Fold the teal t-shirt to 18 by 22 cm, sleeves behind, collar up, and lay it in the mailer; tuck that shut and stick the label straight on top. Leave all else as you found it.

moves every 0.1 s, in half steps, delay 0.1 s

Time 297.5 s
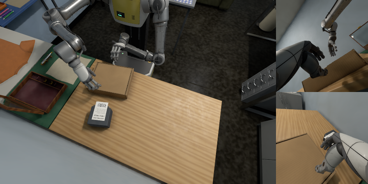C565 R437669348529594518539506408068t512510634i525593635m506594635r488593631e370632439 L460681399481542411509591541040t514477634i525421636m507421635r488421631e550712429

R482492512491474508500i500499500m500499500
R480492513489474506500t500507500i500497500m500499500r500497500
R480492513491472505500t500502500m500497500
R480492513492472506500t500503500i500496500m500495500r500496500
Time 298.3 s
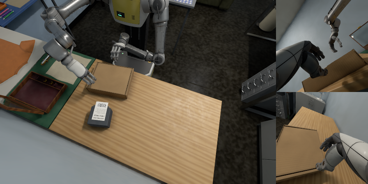C565 R427666353512598512573499432052t513517634i525585636m506585635r489585631e367631442 L460681399481542411510591541040t514477634i525421636m507421635r488421631e550712429

R480494516492472506500t500502500i500497500m500497500r500498500
R478496515492474506500t501504500i500495500m500495500r500496500
R480498516492474506500t500502500i500499500m501500500e495492504
R481498515492476506500t500507499i500497499m500499499r500497500
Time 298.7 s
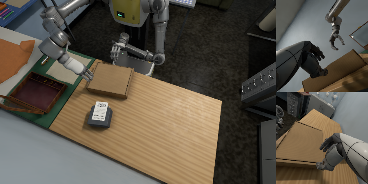C565 R422666356505600506587498451044t514521634i525580636m506581635r489581631e365631444 L460681399481542411510591541040t514477634i525421636m507421635r488421631e550712429

R484496513494480505500t500501500i500498500m500497500
R486496511494484505500i500499500m500499500r500498500
R488498510495486504500t500504500i500497500m500499500
R492498509497488503500t500502500i500498500m500498500
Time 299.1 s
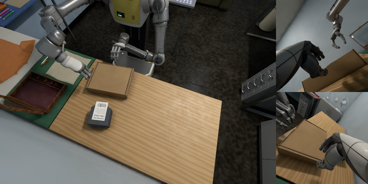C565 R418666358501600502593499463040t514523634i525579635m506579635r489579631e364630445 L460681399481542411510591541040t514477634i525421636m507421635r488421631e550712429

R495498507497492503500t500502500m500499500r500499500
R498498504498496501500t500506499i500496500m500497500
R500498503t500499500i500500501m500498500
Ri500501500
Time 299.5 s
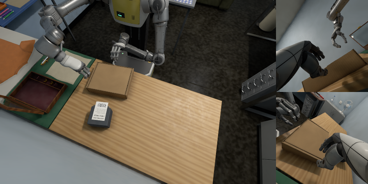C565 R416666359500600500595500469034t515527634i525576635m506578635r489577631e364630445 L460681399481542411510591541040t514477634i525421636m507421635r488421631e550712429

hold
hold
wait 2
R503498500
R504498499
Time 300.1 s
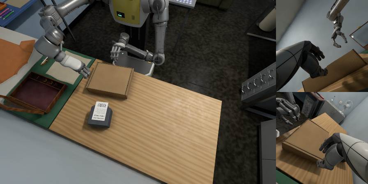C565 R416666359500600500595500469036t514525634i525577635m506576635r489577631e364630445 L460681399481542411510591541040t514477634i525421636m507421635r488421631e550712429

hold
hold
hold
L501490502502500499500
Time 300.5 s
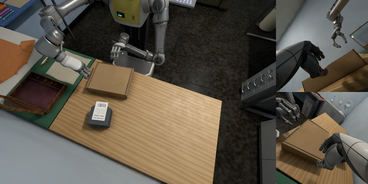C565 R417666359500600500595500469036t514525634i525577635m506576635r489577631e364630445 L460681399481542411510591541040t514477634i525421636m507421635r488421631e550712429

L503482503502502496500m500501500
L503472503503504495500
L501464502504506492500t500499500i500501500r500501500e488490482
L500458503507506489500e482488478
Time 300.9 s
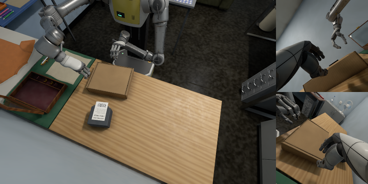C565 R417666359500600500595500469036t514525634i525577635m506576635r489577631e364630445 L460677400481545413513589543039t514477634i525422636m507422635r488421631e549712428

L501458502507508487500e482486478
L502466496503512482500e497482471
L502474486500516477500
L502480470497520477500
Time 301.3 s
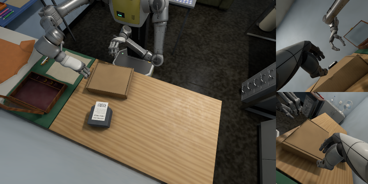C565 R417666359500600500595500469036t514525634i525577635m506576635r489577631e364630445 L460669399480551416528585545038t514476634i525422636m507422635r488422631e546709423

R501496502 L503486459496520475500t500499500i500501500m500501500
L503488456496520475500
L502490458496520475500e555440443
L501490463496522475500
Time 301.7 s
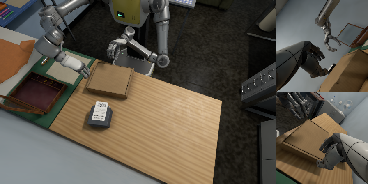C565 R417665359500600500595500469036t514525634i525577635m506576635r489577631e364630445 L460667390477552418549579537036t514476634i525423636m507423635r488422631e555700413

L502492468496522475500m500501500r500501500
L500492472496520475500
L500492472496520475500
L499492473496520475500
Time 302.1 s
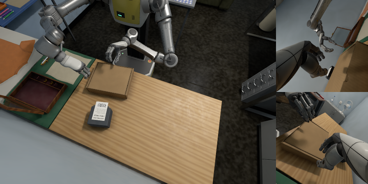C565 R417665359500600500595500469036t514525634i525577635m506576635r489577631e364630445 L460665383475554420569568525036t514476634i525423636m507424635r489423631e565687402

L499494473497522474500t500499500
L500494474497522474500
L500494474496520475500e537420470
L499494473496520475500
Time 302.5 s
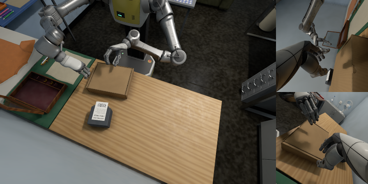C565 R417665359500600500595500469036t514525634i525577635m506576635r489577631e364630445 L459664377474557422583554511035t514475634i525423636m507424635r489423631e574672395

L497494471497520474500i500501500r500501500
L497494471497522474500
L499494473496522475500
L499494473496520475500
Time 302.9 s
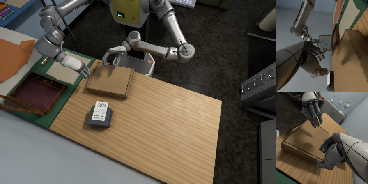C565 R417665359500600500595500469036t514525634i525577635m506576635r489577631e364630445 L459664370473559424593537496035t514475634i525424636m507424635r489424631e580655390

L497494474497520474500t500499500m500501500
L496494473497520474500
L496496473497520474500
L496496473497520474500
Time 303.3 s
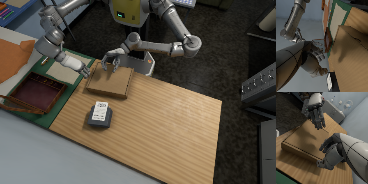C565 R417665359500600500595500469036t514525634i525577635m506576635r489577631e364630445 L458664364474562426596518481033t514474634i525424636m507425635r489424631e582638387

L496496473497522474500i500501500r500501500
L496496473496520475500
L494496474496520475500
L493496475497520474500
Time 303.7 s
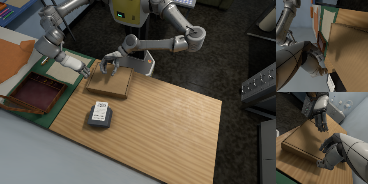C565 R417665359500600500595500469036t514525634i525577635m506576635r489577631e364630445 L457663357475565428594498466033t514474634i525425636m507425635r489425631e580622385

L494496474497520474500t500499500m500501500
L494496474497520474500e456408499
L493496475497520474500e447408501
L493496475496520473500e443418502
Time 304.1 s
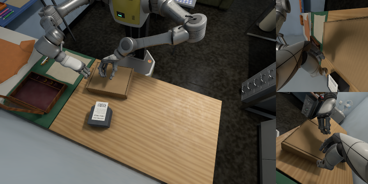C565 R417665359500600500595500469036t514525634i525577635m506576635r489577631e364630445 L456663351476567430585480452032t515473634i525425636m507426635r489425631e574604385

L494498474496520473500i500501500r500501500e438428503
L493498475497520474500e434436504
L493498475497520474500e434448504
L493498475496520473500
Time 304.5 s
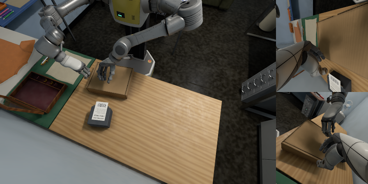C565 R417665359500600500595500469036t514525634i525577635m506576635r489577631e364630445 L454663345479569431571463441031t515473634i525426636m507426635r489426631e562588386

L493500475496518473500t500499500m500501500
L491500476496518473500
L493500475496520473500
L491500476497520474500
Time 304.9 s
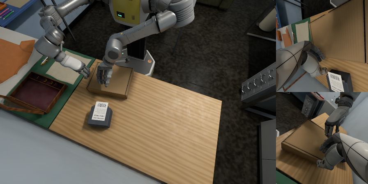C565 R417665359500600500595500469036t514525634i525577635m506576635r489577631e364630445 L453664339483571432553448433030t515473634i525426636m506426635r489426631e550584385

L491502476496520475500i500501500
L493500475494520474500
L493500475494520474500
L492500473494520474500e433512497
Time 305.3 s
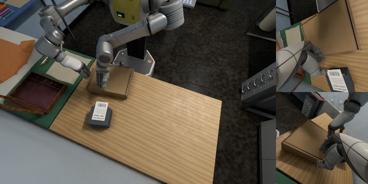C565 R417665359500600500595500469036t514525634i525577635m506576635r489577631e364630445 L451664332486572432528437427029t515473634i525427636m506427635r489426631e537587384

L492502473494520474500t500499500r500501500
L490502475494518474500
L493504475496518475500
L493504475496518475500
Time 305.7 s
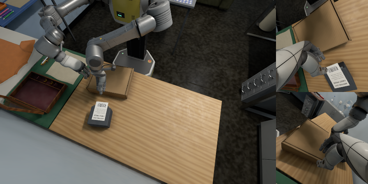C565 R417665359500600500595500469036t514525634i525577635m506576635r489577631e364630445 L449665326490572432504432427029t515472634i525427636m506427635r489427631e525589384

L494508477495516478500
L495520478494510487500
L498530481
L502534486e480528498
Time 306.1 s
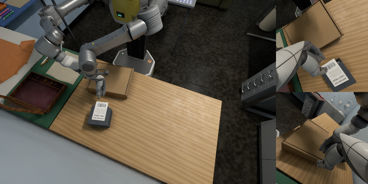C565 R416665359500600500595500469036t514525634i525577635m506576635r489577631e364630445 L447670321492572431491430429028t515472634i525427636m506427635r489427631e517595384

L501530489
L502524493
L500516497498500501500
L502506499
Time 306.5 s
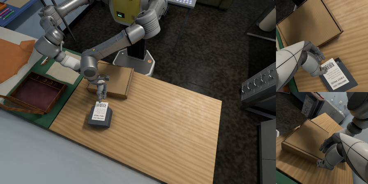C565 R417665359500600500595500469036t514525634i525577635m506576635r489577631e364630445 L447675319492572431491430429028t515472634i525427636m506427635r489427631e515598383

hold
L503498503
hold
hold
L501502502497500500500
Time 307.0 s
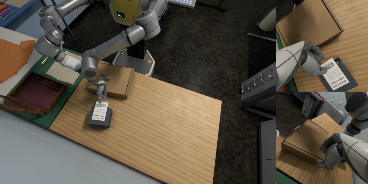C565 R417665359500600500595500469036t514525634i525577635m506576635r489577631e364630445 L447676318491571430491430429028t515472634i525427636m506427635r489427631e515598383

L501508502496500501500
L503516500493500501500
L503520497490500500500t500499500i500501500m500501500r500501500
L503516497488500502500
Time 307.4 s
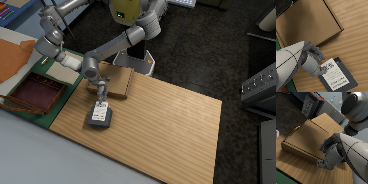C565 R417665359500600500595500469036t514525634i525577635m506576635r489577631e364630445 L447678318492568427491427432028t515472634i525427636m506427635r489427631e515599383

L502510499487500503500t500499500i500501500r500501500
L503504497487500503500t500497499i500502499
L503502497488500502500t500498500i500502500m500501500r500501500
L502502499488500502500t500498500i500501500m500500501r500501500
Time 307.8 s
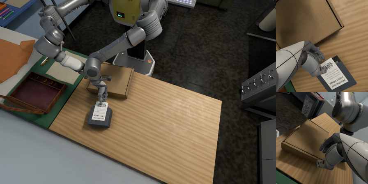C565 R417665359500600500595500469036t514525634i525577635m506576635r489577631e364630445 L447680317491561421492421439025t515469634i525429635m506428635r489428631e517599382

L500502497487500503500t500494499i500503500m500501500r500502500e494496502
L500500497486500501500t500499500i500501500m500502500
L502500499487500500500t500497499i500502499
L502500499488500502500t500502500i501500500r500501500
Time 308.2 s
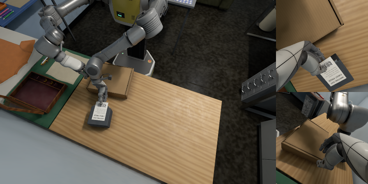C565 R417665359500600500595500469036t514525634i525577635m506576635r489577631e364630445 L447681315490552415493415448019t516466634i525432635m506429635r489430631e517596383

L502500499491500502500t499500500i500501500
L502500499494500502500t500496499i500502499m500501499
L501500502496502501500t500501500i500499500m500501500
Lt500496499i500502500m500502500
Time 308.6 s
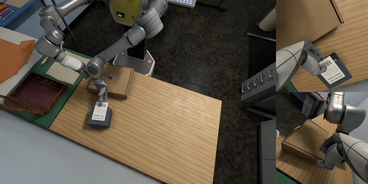C565 R417665359500600500595500469036t514525634i525577635m506576635r489577631e364630445 L447681315490548413494412452016t516465633i525433634m506430635r489431631e517596383

L501498502498500501500t500492498i499504499m500503499
Lt501489497i499506498m500503499
Lt499506502i500497501m500499501
Lt498508503i501496502m500499501r500501500
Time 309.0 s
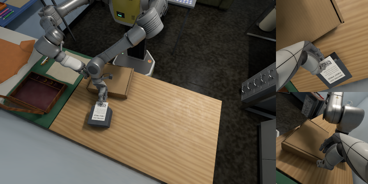C565 R417665359500600500595500469036t514525634i525577635m506576635r489577631e364630445 L447681315489547412494412453005t518457631i524437633m506433634r489431631e517596383

Lt499506502r500503500
L503498500497500500500t500495499i500502500m500502500r500505500
Lt500497500m500503500r500502500
L503498500497500500500t500499500i500501500m500501500r500502500
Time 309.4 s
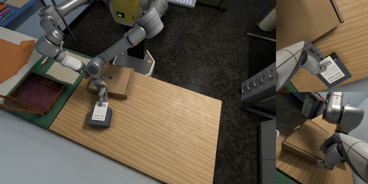C565 R417665359500600500595500469036t514525634i525577635m506576635r489577631e364630445 L447681314489546412494411454012t516462634i525434635m506433635r489434631e517596383

Lt500496499i500503499m500501499
L501498502t500499500i500502500m500503500r500503500
Lt500498501i500504501m500504501r500505500
Lt500499501i500503501m500504501r500505500
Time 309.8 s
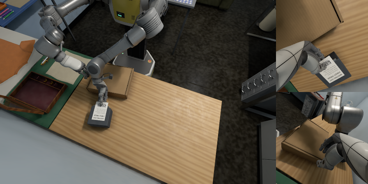C565 R417665359500600500595500469036t514525634i525577635m506576635r489577631e364630445 L447681314489545412494411455008t517460634i525436635m506436635r489437631e517596383

Lt500497500i500505500m500505500r500505500
Lt501495500i500507500m500506500r500505500
Li500506500m500506500
Lt500499500i500503499m500502499r500503500
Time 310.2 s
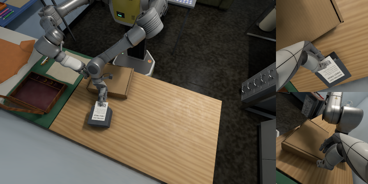C565 R417665359500600500595500469036t514525634i525577635m506576635r489577631e364630445 L447681314489546412494411455000t517458635i525442637m506442636r489443631e517596383

Lt500495498i499504498r500504500
Lt501489496i499505498m500501499r500504500
Lt501487495i498507497m500503499
Lt501488495m500503498
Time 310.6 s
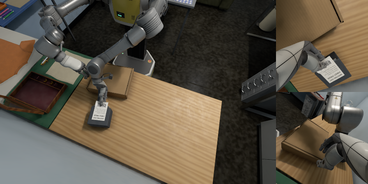C565 R417665359500600500595500469036t514525634i525577635m506576635r489577631e364630445 L447681314489545412494411455000t517457634i525443636m507443635r489448632e517596383

Lt501487496i498508497m500504498
Lt501488496
Lt501488496
L501496502t501487495
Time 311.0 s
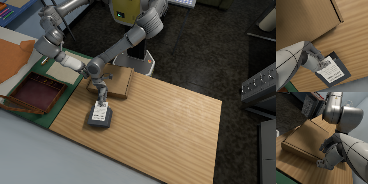C565 R417665359500600500595500469036t514525634i525577635m506576635r489577631e364630445 L447681314489545412494411455000t517456634i525444636m507443635r489448631e517596383

L501494502t501487495
L502492499503500500500t501488495
L502490499t501488496
L502490499504500499500t501488496
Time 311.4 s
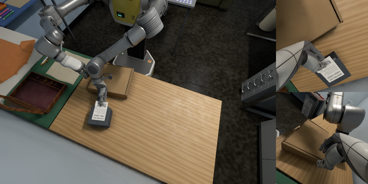C565 R417665359500600500595500469036t514525634i525577635m506576635r489577631e364630445 L447680314489547412494411454000t518456634i525444636m507443635r489448631e517596383

L500490497507500499500t501488496
L502490496507500499500t501488496
L501488494509500498500t501488496
L501488494512500498500t501488496
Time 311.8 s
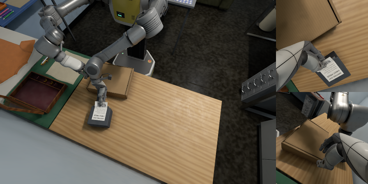C565 R417665359500600500595500469036t514525634i525577635m506576635r489577631e364630445 L447678313490551415494414449000t518456634i525444636m507443635r489448631e517596383

L501488494514500499500t501488496
L501486494514500499500t501488496
L501486494514500499500t501488495
L501486494514500499500t501488495
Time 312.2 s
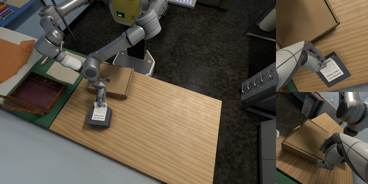C565 R417665359500600500595500469036t514525634i525577635m506576635r489577631e364630445 L446676312490560420493420441000t517456634i525444636m507443635r489448631e515598383

L501488494514500499500t501488495
L501488494513500497500t501488496
L502488496512500498500t500488496
L502488499510500500500t500488496
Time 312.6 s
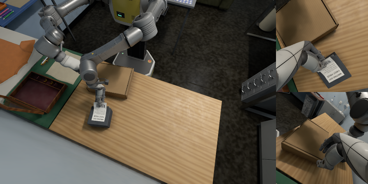C565 R417665359500600500595500469036t514525634i525577635m506576635r489577631e364630445 L446674311491568427491427432000t517456634i525444636m507443635r489448631e512601383

L503488497507500499500t500488496
L502490499504500499500t500488496
Lt500488496
L503498503502500499500t500488496
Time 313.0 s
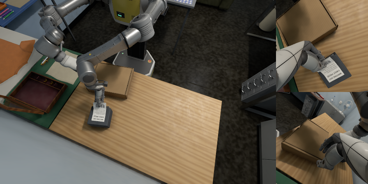C565 R417665359500600500595500469036t514525634i525577635m506576635r489577631e364630445 L446673310491572431491431429000t517456634i525444636m507443635r489448631e508603384

L504498502t500488496
Lt500488496m499503499
Lt500488496
Lt500488496
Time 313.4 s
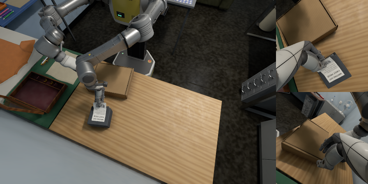C565 R417665359500600500595500469036t514525634i525577635m506576635r489577631e364630445 L446673310492572432491431428000t517456634i525444636m506443635r489448631e508603384

Lt500488495
L503496503t500488495
Lt500488495
Lt500488496i499506498
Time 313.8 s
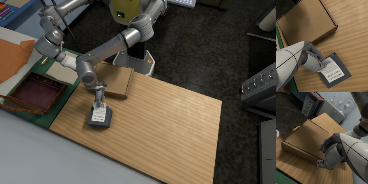C565 R417665359500600500595500469036t514525634i525577635m506576635r489577631e364630445 L446673310492572431491431428000t518456634i525444636m506443636r489448631e508603384

Lt500488496
Lt500488496
Lt500488495
L503496503t500488495
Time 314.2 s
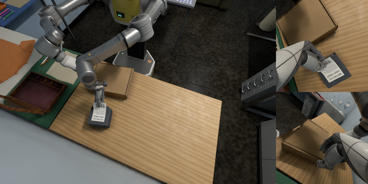C565 R417665359500600500595500469036t514525634i525577635m506576635r489577631e364630445 L446673310492572431491431428000t518456634i525444636m506443636r489448631e508603384

L503492503498500501500t499488495
L504488505t499488496e493496503
L504484505497500500500t499488496
L504478505496500501500t499488496
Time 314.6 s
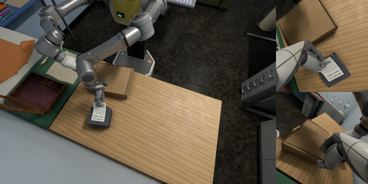C565 R417665359500600500595500469036t514525634i525577635m506576635r489577631e364630445 L446671310492572431491430429000t518456634i525444636m506443636r489448631e508602384

L503478507496500501500t499488496
L503476507496500501500t499488495
L503472507496500501500t499488495
L503470510493500501500t499488496
